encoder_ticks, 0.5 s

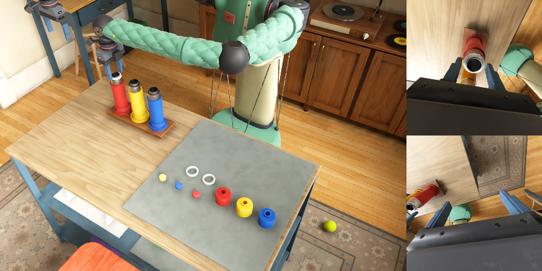R joints 115 61 -102 90 -78 100 -151, 781 -496 328, 0 0 -100, 0 -100 0, 110. L joints 96 7 -88 83 96 -94 -8, 751 -212 222, 0 0 -100, -100 -9 0, 53. Torso joints 558. Base. Camera 1510 827 1080, -56 -43 -71, -60 80 -1
3356,2738,883,3071,1160,3184,329,110,3146,2124,1051,2991,3144,980,1953,53,558,0,0,2048

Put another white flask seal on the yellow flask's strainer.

3356,2738,883,3071,1160,3184,330,110,3168,2167,1061,2993,3163,960,1915,61,558,0,0,2048
